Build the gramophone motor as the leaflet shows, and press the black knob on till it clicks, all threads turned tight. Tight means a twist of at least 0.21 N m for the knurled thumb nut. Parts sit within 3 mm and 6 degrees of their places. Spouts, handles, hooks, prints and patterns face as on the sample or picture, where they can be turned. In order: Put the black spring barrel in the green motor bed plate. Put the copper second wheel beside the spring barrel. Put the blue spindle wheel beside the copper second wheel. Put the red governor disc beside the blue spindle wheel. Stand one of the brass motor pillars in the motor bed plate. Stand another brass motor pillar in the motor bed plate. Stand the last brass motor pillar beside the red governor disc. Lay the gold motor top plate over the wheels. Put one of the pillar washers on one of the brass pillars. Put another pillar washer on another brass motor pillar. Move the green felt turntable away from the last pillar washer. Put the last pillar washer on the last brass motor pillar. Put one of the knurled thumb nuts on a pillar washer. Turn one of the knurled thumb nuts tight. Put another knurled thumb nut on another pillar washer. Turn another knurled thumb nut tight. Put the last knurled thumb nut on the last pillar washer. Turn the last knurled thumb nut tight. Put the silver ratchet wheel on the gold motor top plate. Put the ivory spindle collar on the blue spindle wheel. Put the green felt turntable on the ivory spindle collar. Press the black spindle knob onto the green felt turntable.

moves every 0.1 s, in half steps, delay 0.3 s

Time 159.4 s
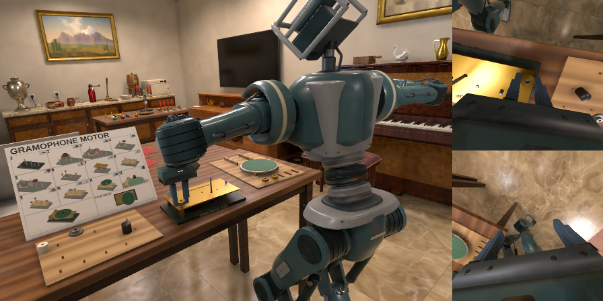C516 R631577568500600500599500487101e697537533 L459603460500600500412500452026e478533388

L500500500500476500510e503512500
L500500500500448500508
L500500500500414500500
L500500500500392500500e502504499
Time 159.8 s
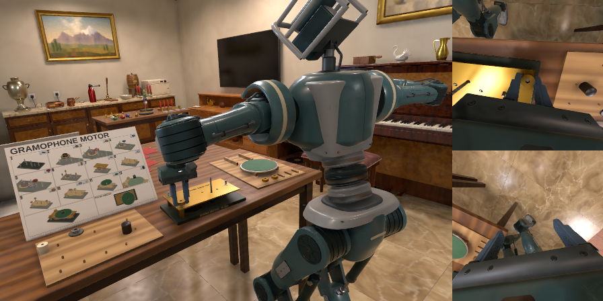C516 R631577568500600500599500487101e697537533 L459603460500600500412500453027e478534388

L500500500500380500500e503514498
L500500500500378500500
L500500500500378500500e500510503
L500500500500378500500
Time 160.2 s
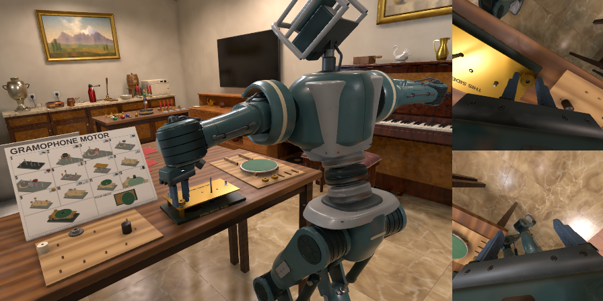C516 R631577568500600500599500487101e697537533 L459603460500600501458500409034e478536388

L500500500500376500500e502510499
L500500500500378500500
L500500500502378499500e503510500
L500500500502378499500e504516499
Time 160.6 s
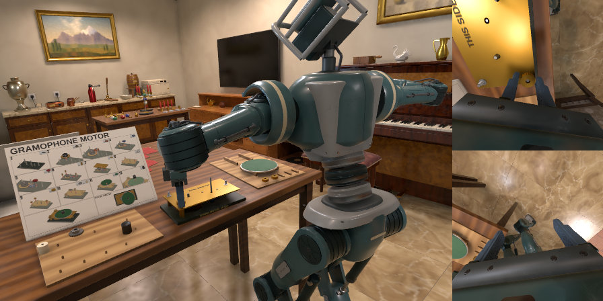C516 R631577568500600500599500487101e697537533 L459603460499600500544500410034e478537388

L500500500500376500500
L500500500500378500500e501512502
L500500500500376500500
L500500500502376499500e504514499
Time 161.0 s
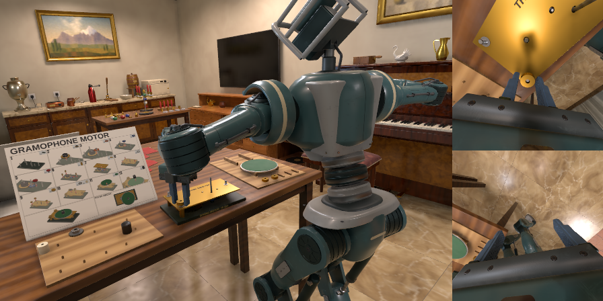C516 R631577568500600500599500487101e697537533 L459603460500600500597500477034e479540387

L500500500502376499500
L500500500500378500500e503516500
L500500500499378498500
L500500500500378500500e503516500
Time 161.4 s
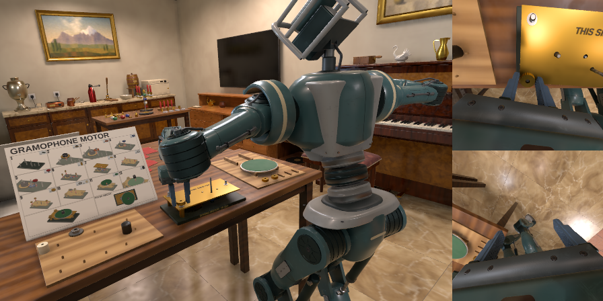C516 R631577568500600500599500487101e697537533 L459603460500600501579500561034e480542387

L500500500500378500500
L500500500500378500500e503514500
L500500500500378500500
L500500500500378500500e504516499
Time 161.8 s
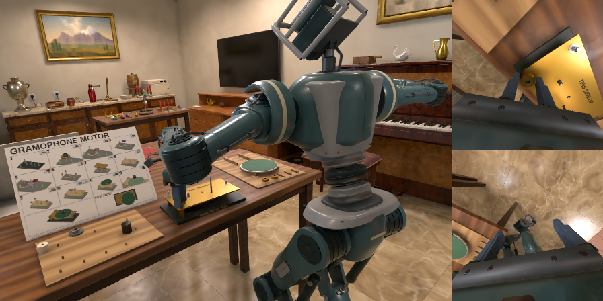C516 R631577568500600500599500487101e697537533 L459603460500600500503500600034e480545387

L500500500500378500500
L500500500501382502500e507518499
L500500500500400500500
L502500499502432499489
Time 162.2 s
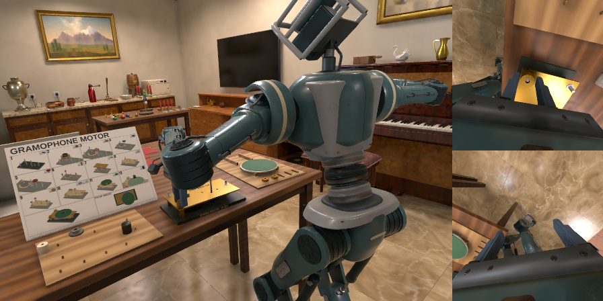C516 R631577568500600500599500487101e697537533 L459602460500600500425500566034e480547388

L500500500500486500500e502504499
L500500500500538500500
L501500502500582500500e496490501
L500500500500608500500e497488500
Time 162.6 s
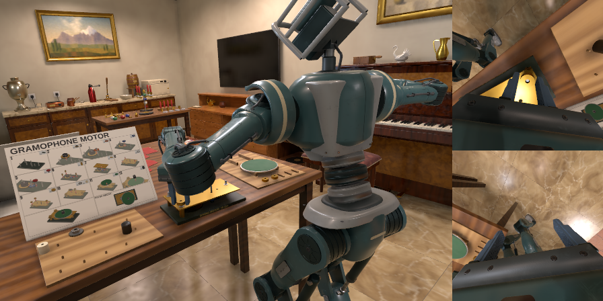C516 R631577568500600500599500487101e697537533 L459603460500600500401500511034e481549387

L500500500500622500500
L500500500500624500500e496486501
L500500500500624500493
L500500500500624500500e497488500
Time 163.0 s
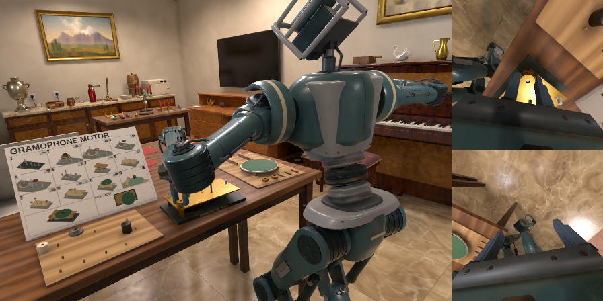C516 R631577568500600500599500487101e697537533 L459603460500600500426500567027e480546387

L500500500500624500500
L500500500500622500500e497488500
L500500500500624500500e499492498
L500500500500624500500
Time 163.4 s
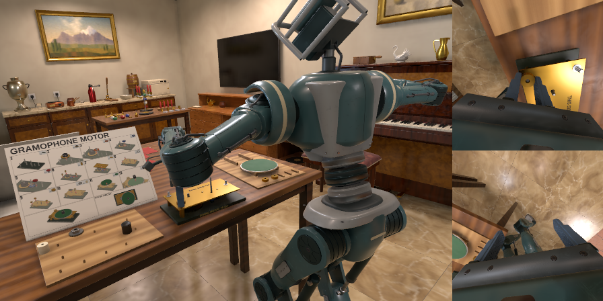C516 R631577568500600500599500487101e697537533 L459603460500600500506500600027e480543387

L500500500500624500500e497488500
L500500500500622500500
L500500500500624500500e499490498
L500500500500624500500e499490498
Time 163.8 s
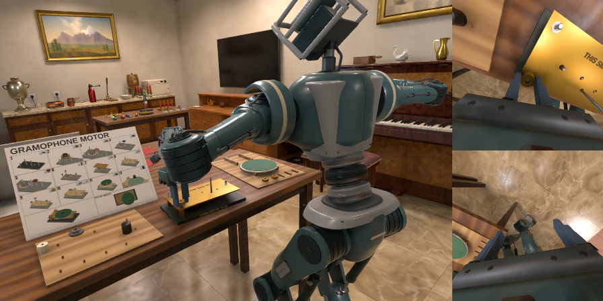C516 R631577568500600500599500487101e697537533 L459603460500600500581500559027e479541387

L500500500500624500500e498496501
L500500500500626500500
L500500500500626500500e497490502
L500500500500624500500
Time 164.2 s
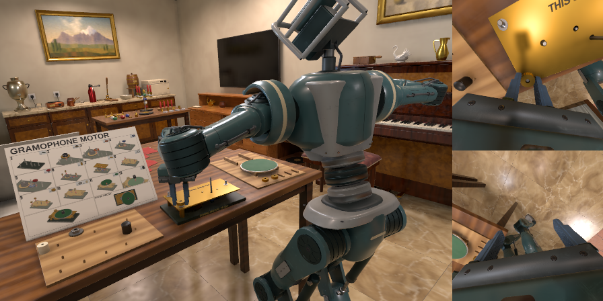C516 R631577568500600500599500487101e697537533 L459603460500600500597500475027e479539388

L500500500500622500500e498494501
L500500500500622500500
L500500500500624500500e500492497
L500500500500624500500
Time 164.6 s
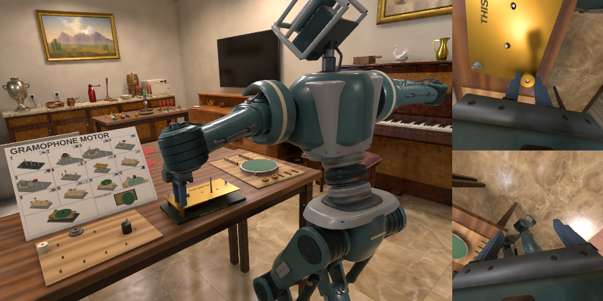C516 R631577568500600500599500487101e697537533 L459603460500600500540500408027e478537388

L500500500500624500500e498492501
L500500500500620500500
L500500500500598500500e500496500
L500500500500572500500
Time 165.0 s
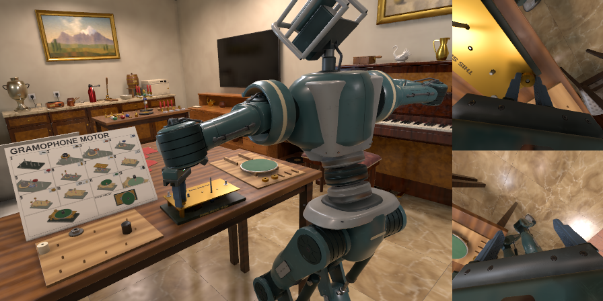C516 R631577568500600500599500487101e697537533 L459603460500600500454500411027e477534388

L500500500500540500500
hold
hold
L499500498500500500500
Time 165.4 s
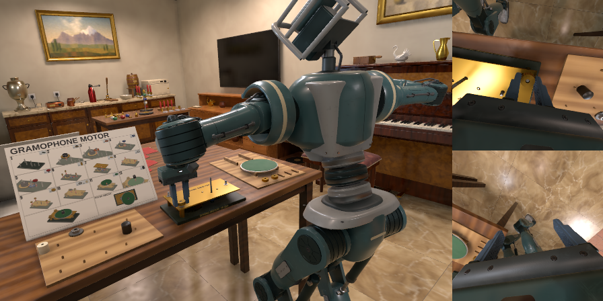C516 R631577568500600500599500487101e697537533 L459603460500600500410500456027e477533388

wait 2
L500500500500474500510
L500500500500446500507e505510496
L500500500500414500500
L500500500500392500500e503512498
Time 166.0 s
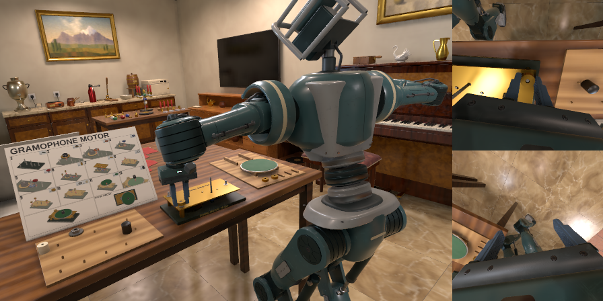C516 R631577568500600500599500487101e697537533 L459603460500600500410500457027e477533388

L502500499500380500500
L500500500500378500500e502508499
L500500500500376500500
L500500500500376500500e503512498
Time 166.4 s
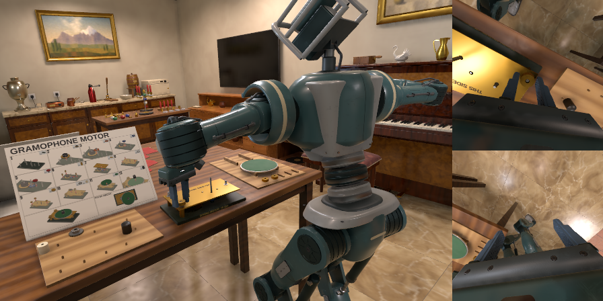C516 R631577568500600500599500487101e697537533 L459603460500600500454500411034e478535388

L500500500500374500500
L500500500500376500500e503514498
L500500500500378500500
L500500500500376500500e503512498
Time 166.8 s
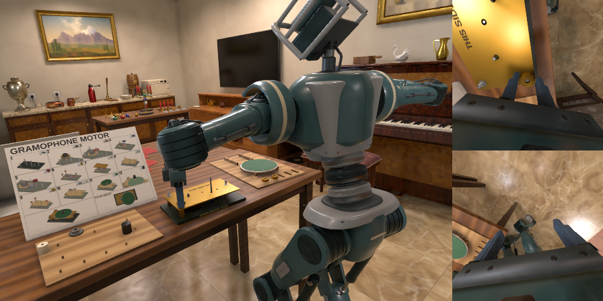C516 R631577568500600500599500487101e697537533 L459603460500600500541500409034e478537388

L500500500500376500500
L500500500500376500500e501514502
L500500500500376500500
L500500500502376499500e504512499
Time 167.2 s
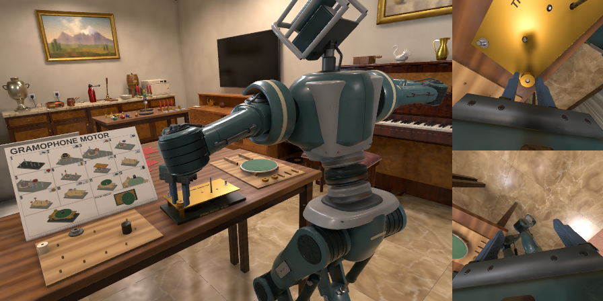C516 R631577568500600500599500487101e697537533 L459603460500600500597500474034e479539387

L500500500502376499500e504512499
L500500500500378500500e503514500
L500500500500376500500
L501500502500374500500e503516500
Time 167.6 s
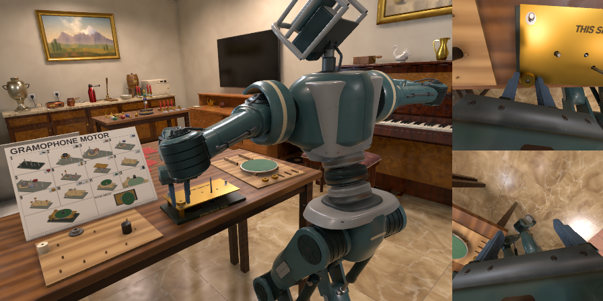C516 R631577568500600500599500487101e697537533 L459603460500600500581500559034e479542387

L500502500500376500500
L500500500500376500500e503514500
L500500500500376500500e503514500
L500500500500376500500
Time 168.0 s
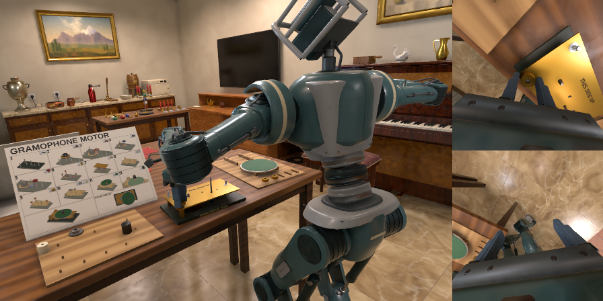C516 R631577568500600500599500487101e697537533 L459603460500600500505500600034e480545387

L500500500500378500500e504516499
L500500500500382500500
L501500502500400500500e504516499
L500500500500432500489
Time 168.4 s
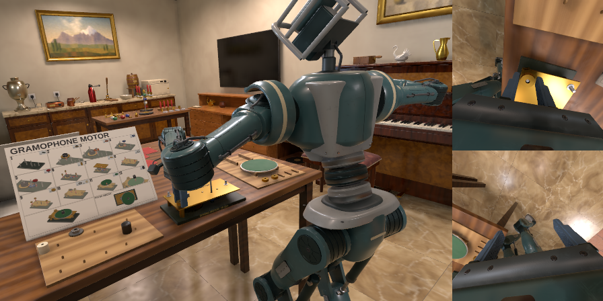C516 R631577568500600500599500487101e697537533 L459603460500600500425500567034e480547387

L500500500500484500500
L500500500500536500500e499494498
L500500500500582500494e499492498
L500500500500610500500
